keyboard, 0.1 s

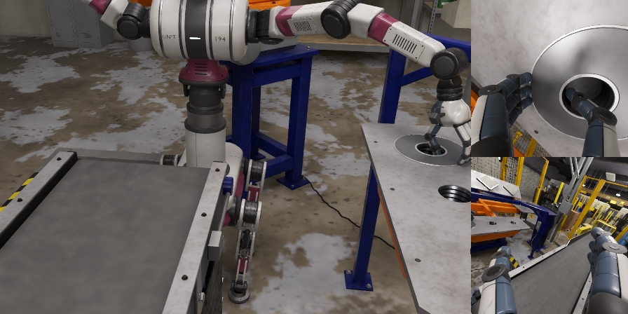R -281 161 1198, 55 8 -83, -73 -43 -52, 126, tips 0 -75 145, 23 74 147, 0 74 147, -23 74 147. L 565 555 1098, 16 97 -20, -61 25 75, 56, tips 0 37 145, 23 -36 146, 0 -37 146, -23 -36 146. Camera 1518, 1 46 89, 100 -2 0

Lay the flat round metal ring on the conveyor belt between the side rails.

L> a1 w1 x3 thumb 0 -1 0 index 0 -4 0 middle 0 0 -1 ring 0 2 0
